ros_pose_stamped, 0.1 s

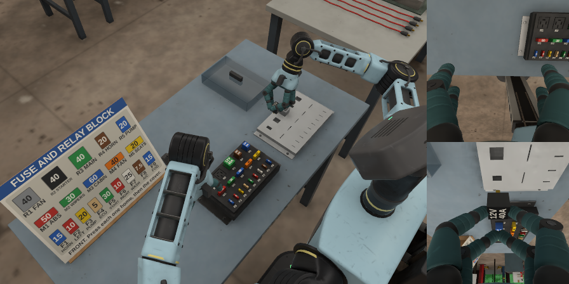R 460 -264 139, 1 45 -89, -100 1 0, 21, tips 19 -18 130, 19 20 131, -19 6 127, -19 -5 127. L 379 201 254, 0 0 -100, 0 -100 0, 112, tips 19 66 131, 19 -66 131, -19 -66 131, -19 66 131. Base. Camera 96 441 1026, 39 -42 -82, -75 -66 -2
right_pose: {position: {x: 0.4604, y: -0.2640, z: 0.1390}, orientation: {x: -0.683, y: 0.692, z: 0.164, w: 0.167}}
right_gripper: {position: 0.0214}
right_thumb: {thumb_x: 0.0191, thumb_y: -0.0180, thumb_z: 0.1300}
right_index: {index_x: 0.0186, index_y: 0.0196, index_z: 0.1305}
right_middle: {middle_x: -0.0186, middle_y: 0.0057, middle_z: 0.1266}
right_ring: {ring_x: -0.0186, ring_y: -0.0046, ring_z: 0.1266}
left_pose: {position: {x: 0.3789, y: 0.2014, z: 0.2540}, orientation: {x: -1.000, y: 0.000, z: 0.001, w: 0.001}}
left_gripper: {position: 0.1117}
left_thumb: {thumb_x: 0.0186, thumb_y: 0.0661, thumb_z: 0.1310}
left_index: {index_x: 0.0186, index_y: -0.0660, index_z: 0.1311}
left_middle: {middle_x: -0.0186, middle_y: -0.0660, middle_z: 0.1311}
left_ring: {ring_x: -0.0186, ring_y: 0.0661, ring_z: 0.1310}
base: {forward: 0.0000, left: 0.0000, turn_left: 0.000}

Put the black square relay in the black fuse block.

right_pose: {position: {x: 0.4607, y: -0.1948, z: 0.1388}, orientation: {x: -0.683, y: 0.691, z: 0.164, w: 0.167}}
right_gripper: {position: 0.0065}
right_thumb: {thumb_x: 0.0190, thumb_y: 0.0027, thumb_z: 0.1213}
right_index: {index_x: 0.0186, index_y: -0.0138, index_z: 0.1130}
right_middle: {middle_x: -0.0186, middle_y: -0.0123, middle_z: 0.1156}
right_ring: {ring_x: -0.0186, ring_y: 0.0139, ring_z: 0.1151}
left_pose: {position: {x: 0.3790, y: 0.2016, z: 0.2540}, orientation: {x: -1.000, y: 0.000, z: 0.001, w: 0.000}}
base: {forward: 0.0000, left: 0.0001, turn_left: 0.000}
